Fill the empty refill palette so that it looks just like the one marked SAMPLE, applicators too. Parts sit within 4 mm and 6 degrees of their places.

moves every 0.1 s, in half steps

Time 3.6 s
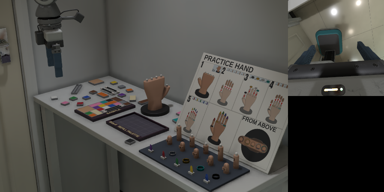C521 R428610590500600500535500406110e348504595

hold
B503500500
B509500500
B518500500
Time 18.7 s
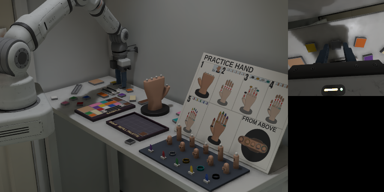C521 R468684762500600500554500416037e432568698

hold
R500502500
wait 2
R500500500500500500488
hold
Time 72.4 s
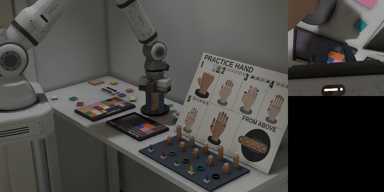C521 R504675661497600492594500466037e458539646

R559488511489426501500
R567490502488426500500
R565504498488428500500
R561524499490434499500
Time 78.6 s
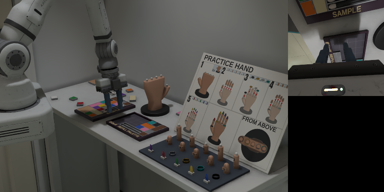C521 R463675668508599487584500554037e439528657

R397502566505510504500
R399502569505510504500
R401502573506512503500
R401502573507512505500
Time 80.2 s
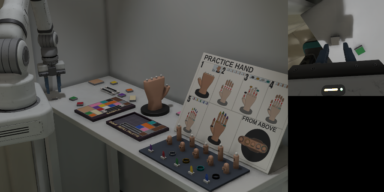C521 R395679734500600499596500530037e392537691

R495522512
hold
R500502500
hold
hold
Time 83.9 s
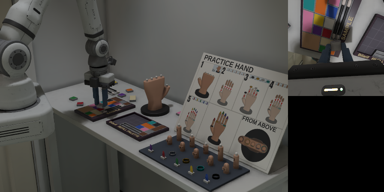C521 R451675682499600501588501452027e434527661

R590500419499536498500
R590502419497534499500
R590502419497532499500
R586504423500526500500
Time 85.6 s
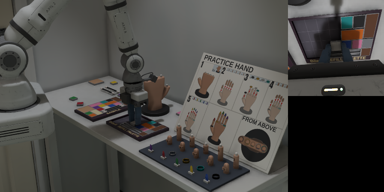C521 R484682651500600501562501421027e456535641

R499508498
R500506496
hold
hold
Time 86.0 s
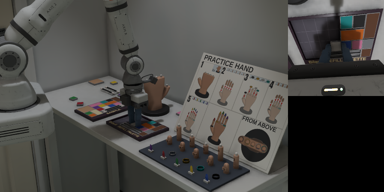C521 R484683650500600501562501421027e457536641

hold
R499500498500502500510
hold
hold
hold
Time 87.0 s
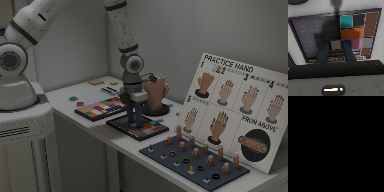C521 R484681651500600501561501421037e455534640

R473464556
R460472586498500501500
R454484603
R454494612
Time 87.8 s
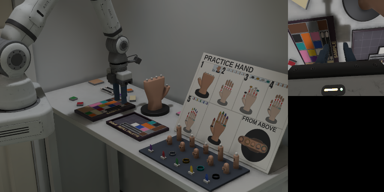C521 R470675689500600499561500421037e439533665

R479500623503502501500
R481502624
R482500626
R482500626
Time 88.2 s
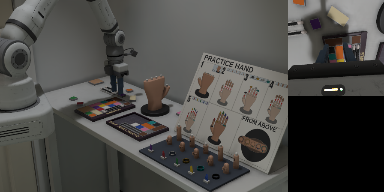C521 R466675716500600500560500420037e433540677

R483500623
R483500623
R484500625
R481500624500502500500
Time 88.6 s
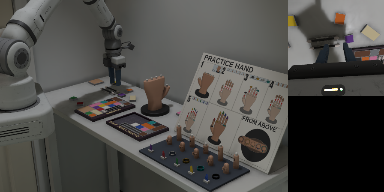C521 R462675746500600500560500420037e429550689

R483504623
R485510618
R486516608
R489522579
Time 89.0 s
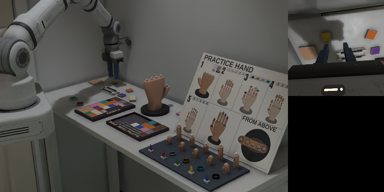C521 R459677771500600499560499420037e426568701

R492526543
R500522516
hold
hold
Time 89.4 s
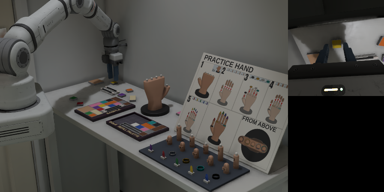C521 R458681777500600499560500420037e425576704

hold
R499500498
hold
hold
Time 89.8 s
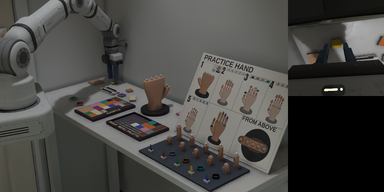C521 R458681777500600500560500420037e425575704

hold
R502508499
R504516498
R502518499
R500514500
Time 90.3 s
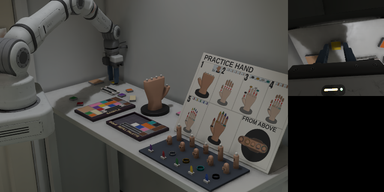C521 R458684777500600500560500420037e426577704

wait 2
R500500500
hold
R500500500500500500488
hold
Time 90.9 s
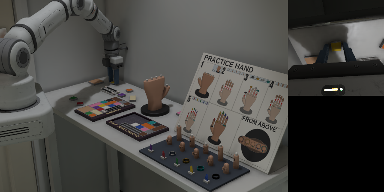C521 R458685777500600500560500420037e426578704

hold
hold
R499498498
R500486496
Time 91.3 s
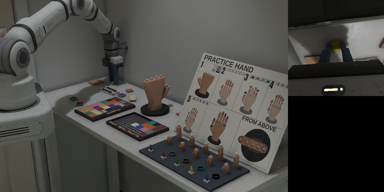C521 R458685776500600500560500420027e426577704

R500472488
R505460459
R510458426
R512466397
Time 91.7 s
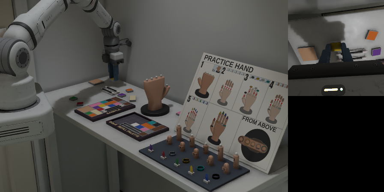C521 R460677765500600500560500420027e426565699

R512480384500500500500
R512490377
R514496376
R514498376
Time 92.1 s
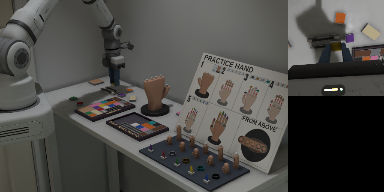C521 R462675739500600501560501420027e429548688

R512500377500498500500
R512500377
R513500374
R516500375
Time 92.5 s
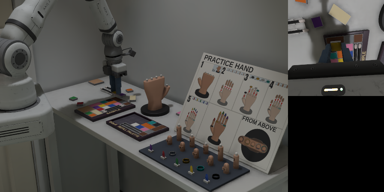C521 R464675716500600501561501420027e433538676

R517500377497500499500
R522500378
R529500382
R539500383498498501500
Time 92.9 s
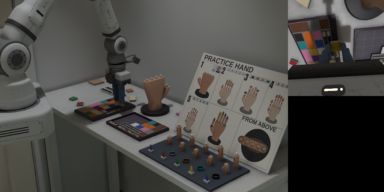C521 R469675690500600501561501420027e439532663

R547500385
R559500392
R570502400499500498500
R573508412
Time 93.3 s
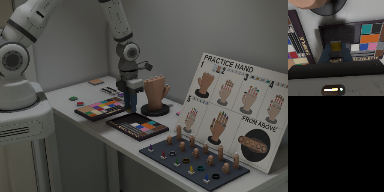C521 R482676664500600501561501421027e448531649

R564516426
R543522454
R520524478
R506516494
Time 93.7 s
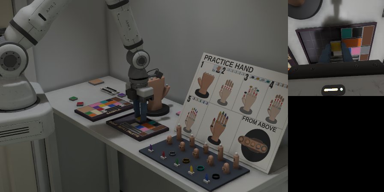C521 R490680655500600501561501421027e455535642

hold
hold
R500500500
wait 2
R501502502
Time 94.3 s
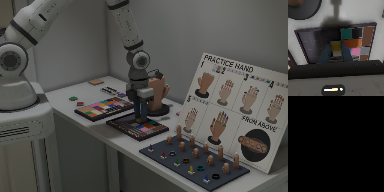C521 R490680655500600500561500421027e456536642

R503504501
R502508499
R499512498
R499510498
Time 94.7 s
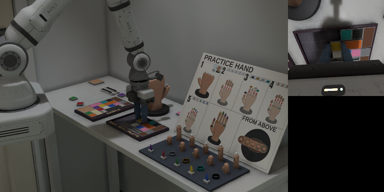C521 R490682655500600500561500421027e457537643

R498506496
hold
R499502498
hold
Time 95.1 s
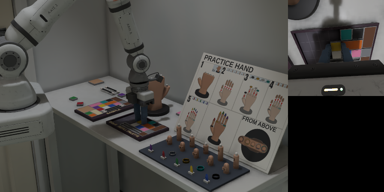C521 R490683655500600500561500421027e458538643

hold
R500500500500498500510
hold
R500500500500500500500
hold
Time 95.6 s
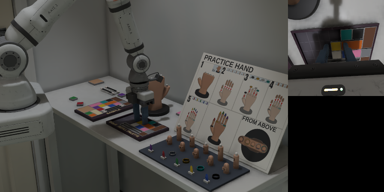C521 R490683655500600500562500421037e458538643

R500498500
R498486501
R492472507500502500500
R471464525500508500500
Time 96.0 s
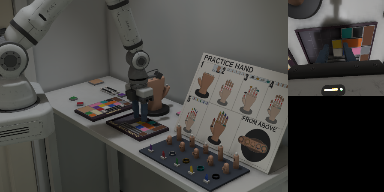C521 R489679656500600500561500420037e455535643

R445466549500512500500
R426476568500518500500
R413490578500524500500
R407498580501528502500
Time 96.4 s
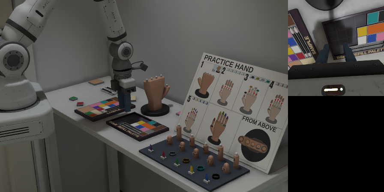C521 R472675671500600500548500412037e445530651

R408500582501528502500
R408500582501530502500
R406500583501532502500
R406500583501532502500
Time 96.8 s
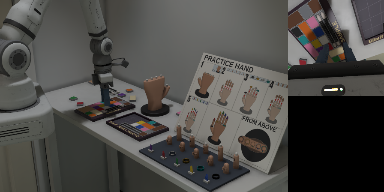C521 R453675688500600500527500404037e433529664

R407500580500530500500
R408500582500528500500
R408502582501524502500
R416512576503520501500
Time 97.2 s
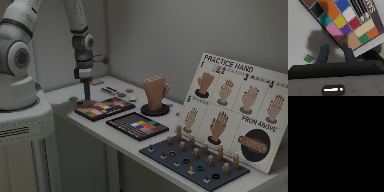C521 R434675706500600500508499400037e419529675

R430524564503516501500
R458528539501510502500
R482528517
R497518504
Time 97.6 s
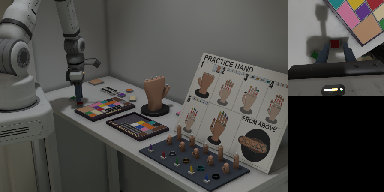C521 R426681713500600500502500400037e413534683

hold
R500500500
hold
hold
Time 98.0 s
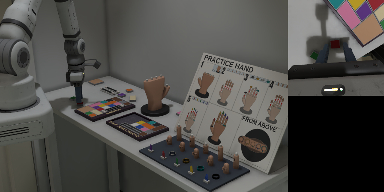C521 R426681713500600500502500400037e414535684

R499508503
R500516504500502500500
R502518504
R501514502
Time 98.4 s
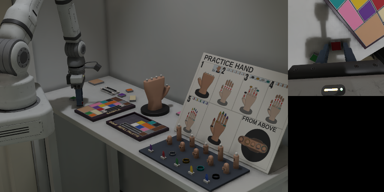C521 R426685713500600500501500400037e414537686

R500508500
hold
hold
hold
R500498500500500500488
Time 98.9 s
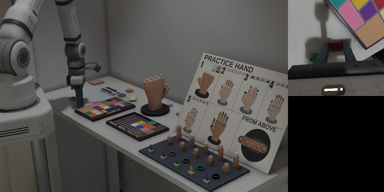C521 R426685714500600500501500400037e415538686

hold
hold
hold
R500492500
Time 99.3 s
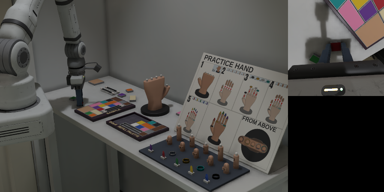C521 R426685714500600500501500400027e415538686

R501476497500498500500
R515462482500494500500
R540452457500488500500
R565460432500480500500
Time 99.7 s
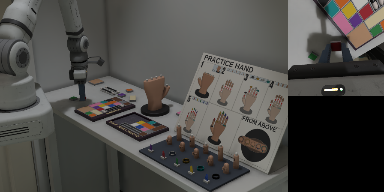C521 R432677707500600500508500400027e416532680

R580478417500474500500
R588494411500470500500
R590500407500466500500
R591500404499464498500
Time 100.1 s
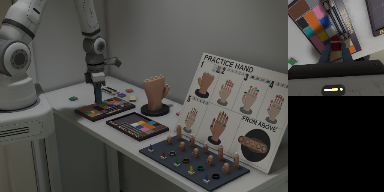C521 R450675688499600501531501405027e429528667

R592500406499464498500
R592500406499466498500
R591500404499468498500
R587506409499470498500
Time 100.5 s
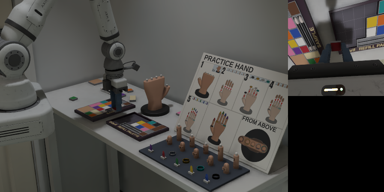C521 R469675668499600501553501415027e442528653

R582512416499476498500
R563520436497484499500
R535528465497492499500
R512526489
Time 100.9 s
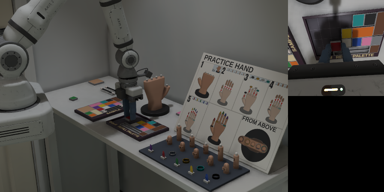C521 R480679657499600500561501421027e451532644

hold
R502502499
hold
hold
hold
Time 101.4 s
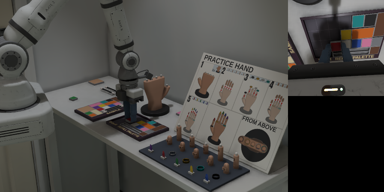C521 R480681656500600500561500421027e453534645

hold
R498504501
R500508500
R500512500
R499508498
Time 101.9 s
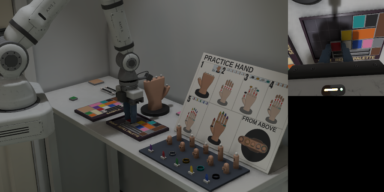C521 R480682656500600500561500421027e454535645

R498506496
hold
hold
hold
R500500500500498500506
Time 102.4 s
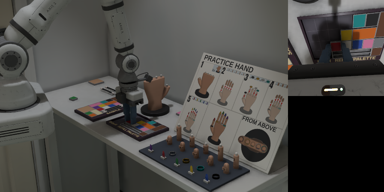C521 R480683656500600500561500421027e454535645

hold
hold
hold
R500492500
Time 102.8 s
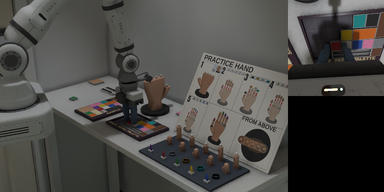C521 R480683656500600500562500422033e454535645

R498478505
R490466528
R477464563500498500500
R467472593500496500500
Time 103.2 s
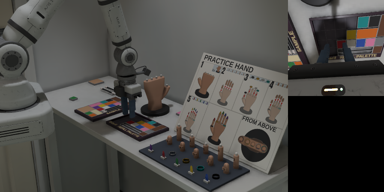C521 R479678660500600500562500422033e449531648

R461484612500494500500
R462494621500494500500
R466498626503494501500
R473500629503494501500
